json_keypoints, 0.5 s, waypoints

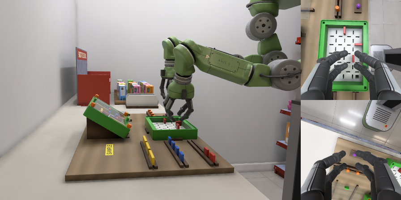R 460 -335 114, 0 0 -100, -34 94 0, 23, tips 18 -20 147, 18 19 146, -18 19 147, -18 -19 147. L 504 -33 83, 0 -42 -91, -100 1 0, 15, tips 18 16 147, 18 -15 147, -18 -15 147, -18 16 146. Base. Camera 749 858 277, -16 -98 -15, -99 16 2
{"right": {"points": [459.5, -335.1, 234.4, 467.0, -355.4, 114.4, 452.4, -315.0, 114.4], "thumb": [18.4, -19.6, 146.6], "index": [18.4, 19.3, 146.2], "middle": [-18.4, 18.9, 146.7], "ring": [-18.4, -18.9, 146.7]}, "left": {"points": [503.9, 17.4, 192.3, 486.3, -32.9, 83.4, 521.2, -33.1, 83.4], "thumb": [18.4, 15.8, 146.6], "index": [18.4, -15.1, 146.6], "middle": [-18.4, -15.2, 146.8], "ring": [-18.4, 15.8, 146.4]}, "base": [0.0, 0.0, 0.000]}

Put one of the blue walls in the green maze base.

{"right": {"points": [459.7, -334.4, 234.5, 467.3, -355.1, 114.5, 452.6, -314.3, 114.4], "thumb": [18.4, -19.8, 146.6], "index": [18.4, 19.6, 146.3], "middle": [-18.4, 19.8, 146.1], "ring": [-18.4, -19.8, 146.1]}, "left": {"points": [559.5, 143.5, 189.2, 541.7, 93.2, 80.3, 576.8, 93.0, 80.3], "thumb": [18.4, 15.9, 146.6], "index": [18.4, -15.3, 146.6], "middle": [-18.4, -14.6, 147.1], "ring": [-18.4, 15.2, 146.5]}, "base": [0.0, -0.1, 0.000]}
